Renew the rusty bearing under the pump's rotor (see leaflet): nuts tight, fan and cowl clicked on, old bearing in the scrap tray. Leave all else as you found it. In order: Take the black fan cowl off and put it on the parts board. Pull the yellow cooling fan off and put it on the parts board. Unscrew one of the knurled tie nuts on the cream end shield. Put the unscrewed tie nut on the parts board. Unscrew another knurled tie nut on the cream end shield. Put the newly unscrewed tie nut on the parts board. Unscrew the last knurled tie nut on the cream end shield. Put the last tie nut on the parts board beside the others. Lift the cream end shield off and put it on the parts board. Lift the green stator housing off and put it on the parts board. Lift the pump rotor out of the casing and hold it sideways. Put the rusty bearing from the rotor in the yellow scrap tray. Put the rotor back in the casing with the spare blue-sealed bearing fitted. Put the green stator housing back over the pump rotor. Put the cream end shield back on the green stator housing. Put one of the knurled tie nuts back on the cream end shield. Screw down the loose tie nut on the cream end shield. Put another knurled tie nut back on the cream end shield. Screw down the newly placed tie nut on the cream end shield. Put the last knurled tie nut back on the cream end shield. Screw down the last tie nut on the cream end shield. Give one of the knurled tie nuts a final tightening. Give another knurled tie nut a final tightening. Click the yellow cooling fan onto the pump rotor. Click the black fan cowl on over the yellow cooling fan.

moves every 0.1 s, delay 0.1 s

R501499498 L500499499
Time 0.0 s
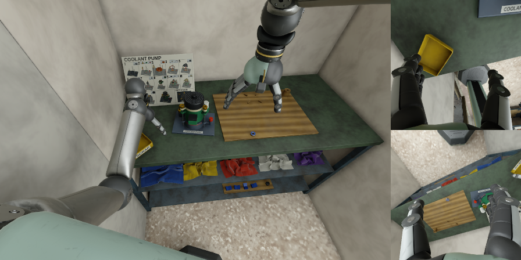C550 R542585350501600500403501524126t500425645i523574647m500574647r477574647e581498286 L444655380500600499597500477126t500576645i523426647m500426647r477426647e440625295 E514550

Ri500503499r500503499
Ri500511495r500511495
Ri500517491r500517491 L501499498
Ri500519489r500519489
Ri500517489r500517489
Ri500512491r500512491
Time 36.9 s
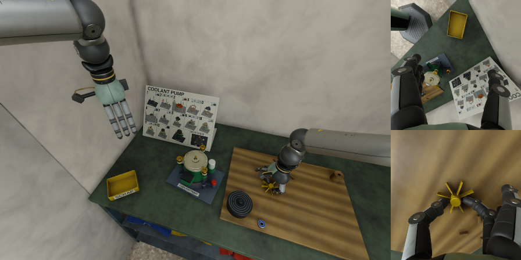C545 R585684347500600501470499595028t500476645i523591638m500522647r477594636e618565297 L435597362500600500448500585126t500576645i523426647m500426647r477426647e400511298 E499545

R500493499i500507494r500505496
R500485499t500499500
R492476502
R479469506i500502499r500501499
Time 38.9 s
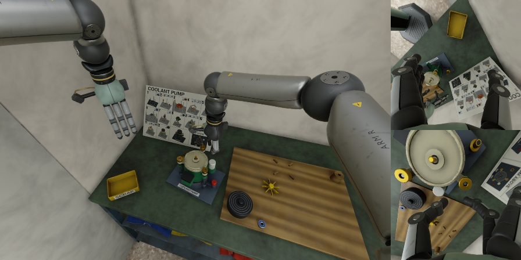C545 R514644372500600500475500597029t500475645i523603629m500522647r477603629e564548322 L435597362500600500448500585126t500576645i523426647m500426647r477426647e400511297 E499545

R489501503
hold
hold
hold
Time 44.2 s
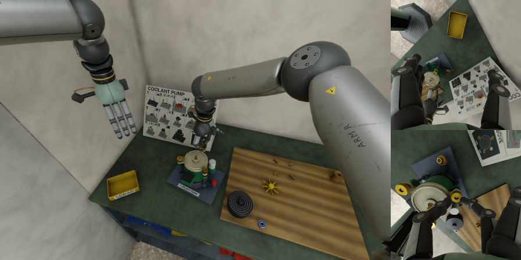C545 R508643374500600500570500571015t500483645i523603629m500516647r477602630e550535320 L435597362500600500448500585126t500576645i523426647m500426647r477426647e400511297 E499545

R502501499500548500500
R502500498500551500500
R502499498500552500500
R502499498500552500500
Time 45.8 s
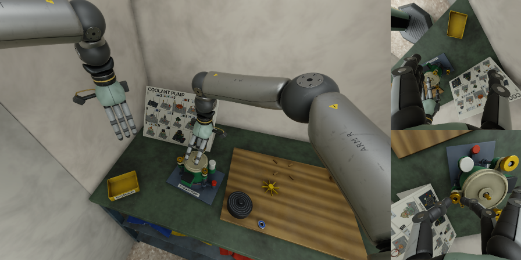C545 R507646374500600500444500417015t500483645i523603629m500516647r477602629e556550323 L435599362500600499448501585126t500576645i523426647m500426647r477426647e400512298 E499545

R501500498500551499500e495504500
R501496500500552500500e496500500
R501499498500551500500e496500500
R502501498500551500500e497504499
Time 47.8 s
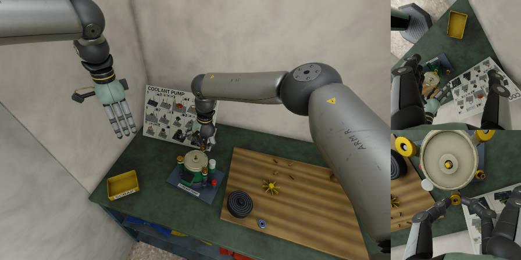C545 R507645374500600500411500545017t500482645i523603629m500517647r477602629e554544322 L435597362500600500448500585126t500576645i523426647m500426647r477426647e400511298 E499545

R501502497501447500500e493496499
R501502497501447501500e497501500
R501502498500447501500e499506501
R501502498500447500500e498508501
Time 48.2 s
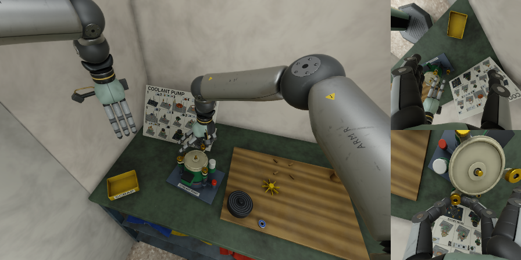C545 R508645374500600501405500470018t500482645i523603629m500517647r477602629e553540322 L435597362500600500448500585126t500576645i523426647m500426647r477426647e400511298 E499545

R501502498500448500500
R501502498500448501500m500497499e497502500
R500502497500447501500e497503500
R501502497500448500500e497504500
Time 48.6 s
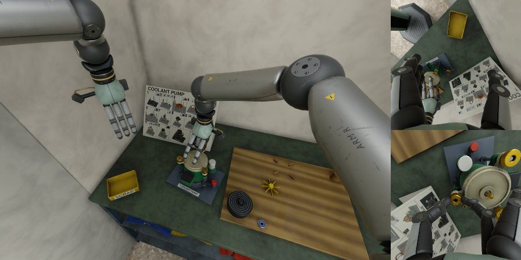C545 R508645374500600500453500411018t500482645i523603629m500517647r477602629e553541322 L435597362500600500448500585126t500576645i523426647m500426647r477426647e400511298 E499545

R501502497500447500500e498506501
R501502498500447500500t500502500m500497499
R500502498500448501500e496502500
R500502497500447501500e497505500
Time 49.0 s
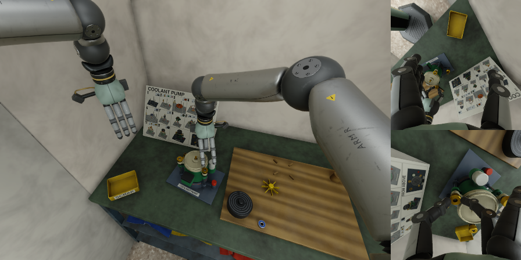C545 R508646374500600500528500404017t500482645i523603629m500517647r477602629e552541322 L435597362500600500448500585126t500576645i523426647m500426647r477426647e400511298 E499545

R501502497500448500500m500496499e499507501
R501502497500447500500
R501502498500447500500e495503500
R501502497500447500500e499508501
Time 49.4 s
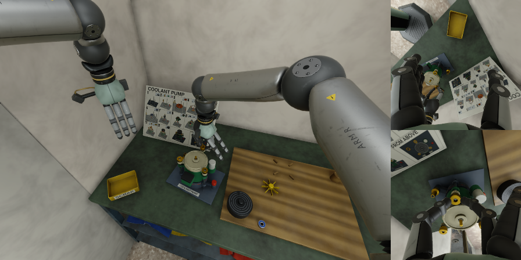C545 R508646374500600500587500451017t500482645i523603629m500517647r477602629e553541322 L435597362500600500448500585126t500576645i523426647m500426647r477426647e400511297 E499545

R501502497500447500500t500502500m500496499e499507501
R501502498500447500500
R501502498500448500500e493498499
R500502497500448500500t500503500
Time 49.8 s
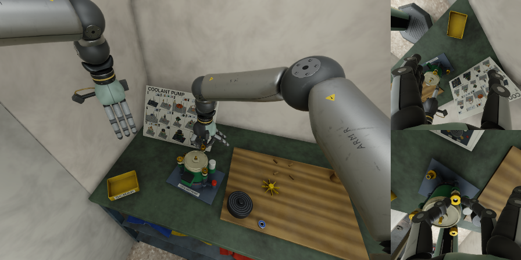C545 R508646375500600500596500527017t500482645i523603629m500517647r477602629e552540322 L435597362500600500448500585126t500576645i523426647m500426647r477426647e400511297 E499545

R501499497500463500500m500495499
R501494498500484500500
R501494498t500502500
R501496498t500501500
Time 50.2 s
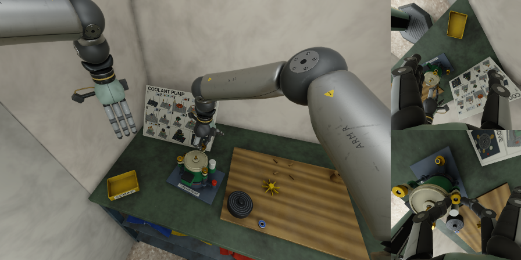C545 R508644374500600500571500571014t500483645i523603629m500515647r477602629e551537321 L435597362500600500448500585126t500576645i523426647m500426647r477426647e400511297 E499545

Rt500499500m500501500
Rt500498500m500503501
hold
R501499499500516501500
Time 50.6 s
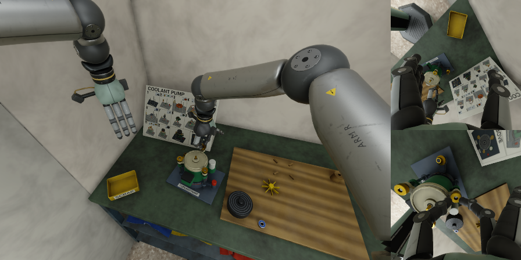C545 R508643374500600500570500571013t500483645i523603629m500514646r477602629e551536321 L435597362500600500448500585126t500576645i523426647m500426647r477426647e400511297 E499545

R502499499500539500500
R503499498499552500500m500501500
R502500498499554500500
R502499499500555500500
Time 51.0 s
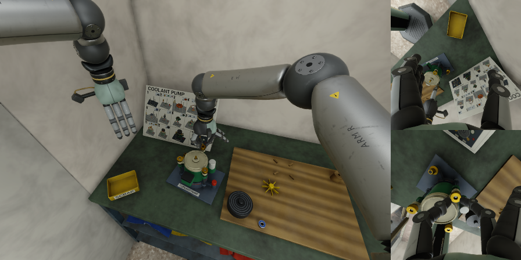C545 R508643374500600500598500521015t500482645i523603629m500515647r477602629e554540322 L435597362500600500448500585126t500576645i523426647m500426647r477426647e400511297 E499545

R502499498500555499500
R501499498499556499500
R500500498499555500500
R501500498500555500500e500508501
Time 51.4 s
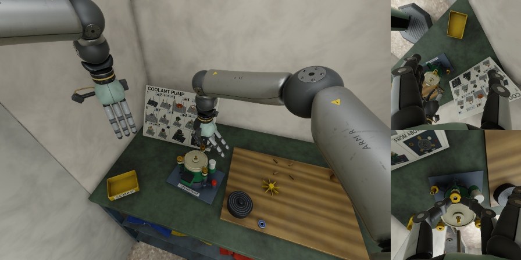C545 R508643374500600500581500441016t500482645i523603629m500516647r477602629e556546322 L435597362500600500448500585126t500576645i523426647m500426647r477426647e400511297 E499545

R502499498500555499500
R500498498500555499500e496502501
R500501497499554500500e495499500
R500499499499554500500
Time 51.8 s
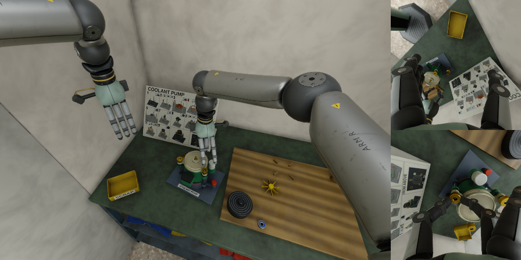C545 R508644374500600500512500401016t500482645i523603629m500516647r477602629e557549323 L435597362500600500448500585126t500576645i523426647m500426647r477426647e400510297 E499545

R500498499500556500500e496502500
R501500498500555499500e496499501
R501499498499555500500e495498500
R501499498499555500500
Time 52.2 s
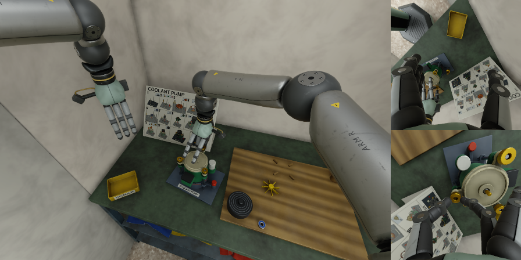C545 R507644374500600500435500424016t500482645i523603629m500516647r477602629e556548323 L435597362500600500448500585126t500576645i523426647m500426647r477426647e400510297 E499545

R501498500500556500500e497502500
R502501498499555500500e496500500
R501498499499554500500e496502500
R501499499500555499500e496502501
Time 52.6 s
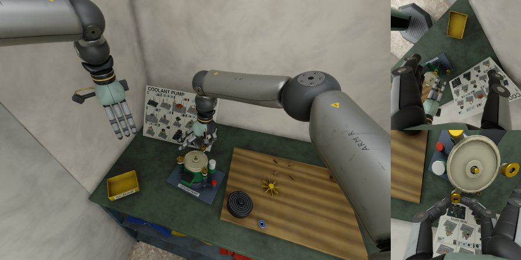C545 R507644374499600500400499498016t500482645i523603629m500516647r477602629e556549322 L435598362500600500448500585126t500576645i523426647m500426647r477426647e400511297 E499545

R501501498500555499500e495502500
R501497500500556500500e497502500
R502499498499555500500e496502500
R502499498499555500500e497502500
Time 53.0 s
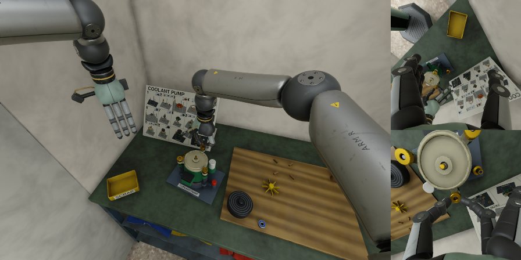C545 R507643374500600500431500572016t500482645i523603629m500516647r477602629e556548323 L435597362500600500448500585126t500576645i523426647m500426647r477426647e400510297 E499545

R501499499500556500500e497505499
R502500498500555499500
R502499499500554499500
R502504498500539500500
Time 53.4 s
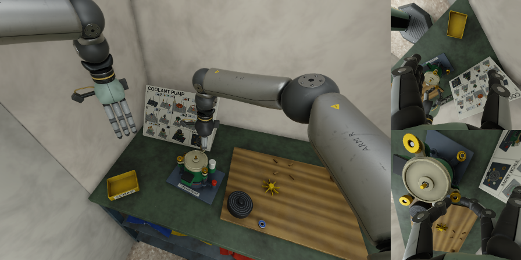C545 R508643374500600500508500600016t500482645i523603629m500516647r477602629e556550323 L435597362500600500448500585126t500576645i523426647m500426647r477426647e400510297 E499545

R502507498
R501506498500486500500
R500503498500461500500e491493500
R500502498500448500500
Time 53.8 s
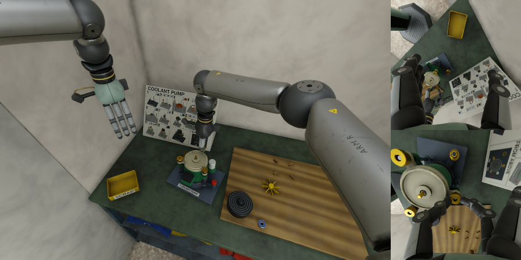C545 R507645375500600500514500599016t500483645i523603629m500517647r477602629e556553323 L435597362500600500448500585126t500576645i523426647m500426647r477426647e400511297 E499545

R500502498501444501500
R500502498501443501500e495489499
R501501498500443501500m500498499
R500501498500444500500
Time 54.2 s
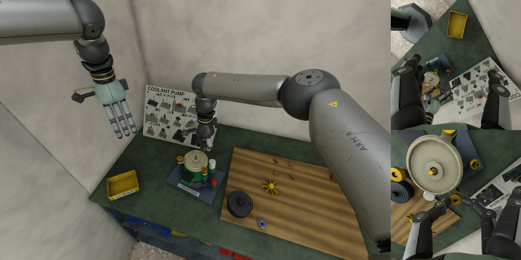C545 R507645375500600500438500578018t500482645i523603629m500518647r477602629e555548323 L435597362500600500448500585126t500576645i523426647m500426647r477426647e400511298 E499545

R500501498501443500500m500497499
R500501497501443501500
R500501497500443501500
R501502498500443500500t500501500m500497500e492496499
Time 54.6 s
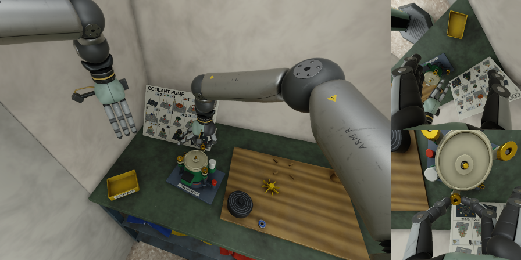C545 R507645374500600500400500507018t500482645i523603629m500517647r477602629e554542322 L435597362500600500448500585126t500576645i523426647m500426647r477426647e400511298 E499545

R501502498501443500500e495502500
R501501498500444501500e500505501
R501502498500443501500m500496499e499506501
R501502498500443501500e497502500
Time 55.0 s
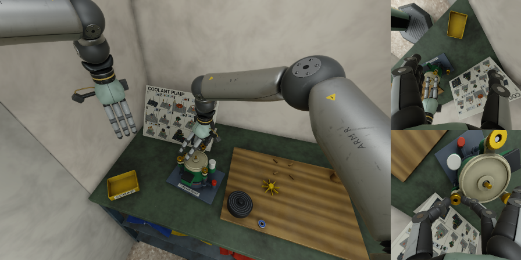C545 R508645374500600500428500430018t500481645i523603629m500517647r477602629e553541322 L435597362500600500448500585126t500576645i523426647m500426647r477426647e400511298 E499545

R501501497501444500500t500502500e497503500
R500502497501444500500e496503500
R500502498500443500500e495503500
R501501498500443500500e495503500
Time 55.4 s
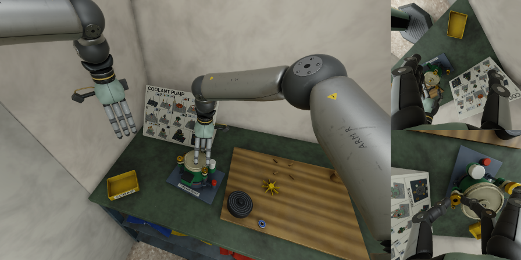C545 R508645374500600501503501400018t500481645i523603629m500517647r477602629e553540322 L435597362500600500448500585126t500576645i523426647m500426647r477426647e400511298 E499545

R501502498500444501500t500503499e499505501
R501502498500443501500m500496498e498505501
R501502498500443500500e495503500
R501502497500444500500m500495498e495504500
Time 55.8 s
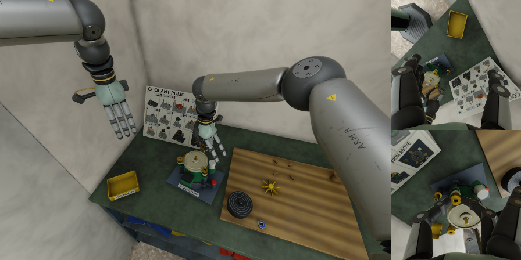C545 R508646375500600500576500435017t500482645i523603629m500517647r477602629e553541322 L435598362500600500448500585126t500576645i523426647m500426647r477426647e400511298 E499545

R501501497500443500500e497503500
R501501498500444500500e496503500
R501501498501443500500e496503500
R501501498501443501500m500494499e496502500
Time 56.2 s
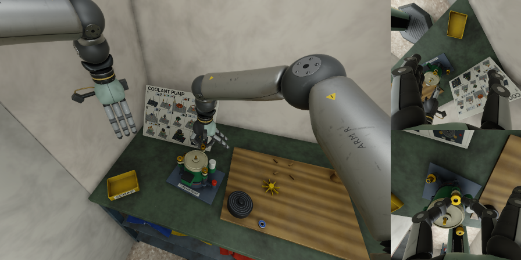C545 R508645375500600500599500512017t500482645i523603629m500517646r477602629e553540322 L435597362500600500448500585126t500576645i523426647m500426647r477426647e400511297 E499545

R501501498500444501500
R501498498500460500500
R501494498500482500500
R501493498
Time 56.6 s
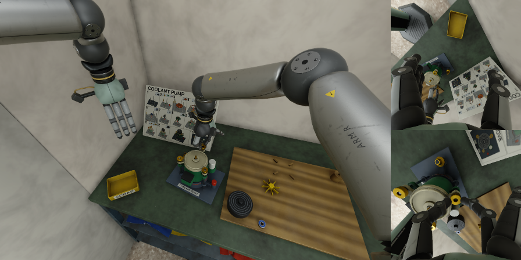C545 R508644375500600500571500571016t500482645i523603629m500516647r477602629e552538321 L435597362500600500448500585126t500576645i523426647m500426647r477426647e400510297 E499545

hold
Rt500499500m500501500
Rm500503501
R501499498500501500500m500504501
R501499498500517499500
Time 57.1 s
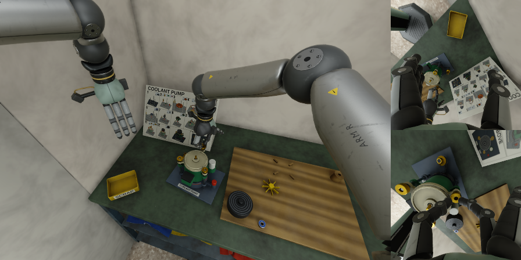C545 R508643374500600500570501572012t500483644i523603629m500513646r477602629e552536321 L435597362500600500448500585126t500576645i523426647m500426647r477426647e400510297 E499545

R502499498500539499500
R502500498500551500500
R502500498500554500500
R502499498500555500500
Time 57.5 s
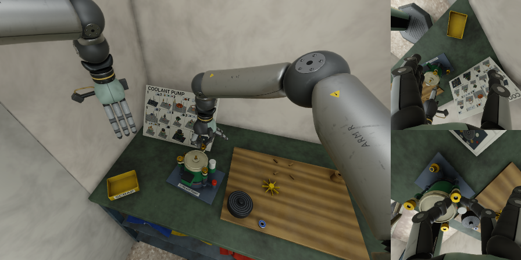C545 R508643374500600500595500531015t500483645i523603629m500515647r477602629e554540322 L435597362500600500448500585126t500576645i523426647m500426647r477426647e400510297 E499545

R502499498499555500500
R501499498499556499500
R501499498500555499500
R501500498500555500500e499508500
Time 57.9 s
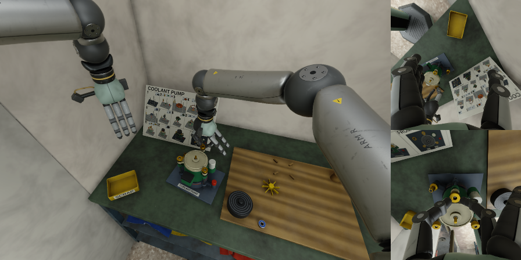C545 R508643374500600500587500450015t500483645i523603629m500516647r477602629e556546322 L435597362500600500448500585126t500576645i523426647m500426647r477426647e400510297 E499545

R501500498500555500500e497503500
R500499498500555500500e494502500
R500499498499555500500e494502500 Le503501503
R501499499499555500500e495502500
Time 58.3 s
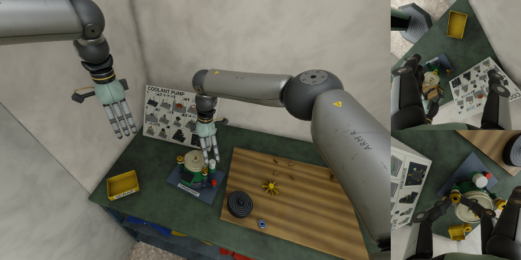C545 R508644374500600500522500402015t500483645i523603629m500516647r477602629e557549323 L435598362500600500448500585126t500576645i523426647m500426647r477426647e400511297 E499545

R500500498500554499500e496502501
R500497500500555499500e495501501
R501500498500556500500e496501500
R501500498500555500500e497502500
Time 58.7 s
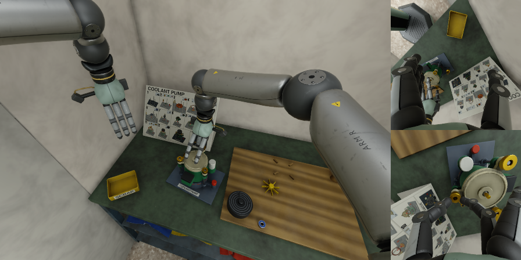C545 R507643374500600500442500418015t500483645i523603629m500516647r477602629e556548322 L435597362500600500448500585126t500576645i523426647m500426647r477426647e400511297 E499545

R501499499500554500500e496502500
R501499499499555500500e496503501
R501498499500555500500e496501500
R501500498500555500500e496501499
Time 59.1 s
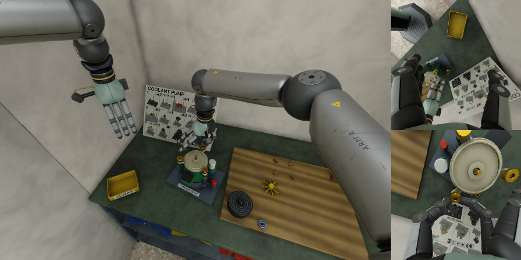C545 R507643374500600500401500488015t500483645i523603629m500516647r477602629e556548323 L435597362500600500448500585126t500576645i523426647m500426647r477426647e400511297 E499545

R502499499500556500500e497500500
R502499499499556500500e494502499
R501499499499555500500e496504501
R501499498500555500500e498503500
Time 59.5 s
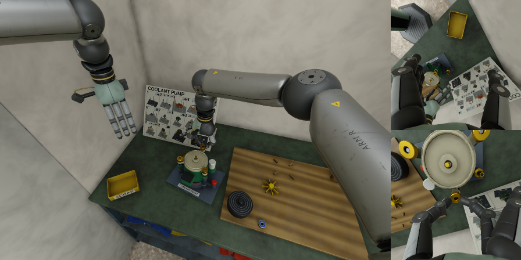C545 R507643374500600500424500565015t500483645i523603629m500516647r477602629e556548322 L435597362500600500448500585126t500576645i523426647m500426647r477426647e400511297 E499545

R502499498500555500500e498500500
R502499499500555500500 Le503501503
R502500498500554499500e497512500
R502504497499539499500
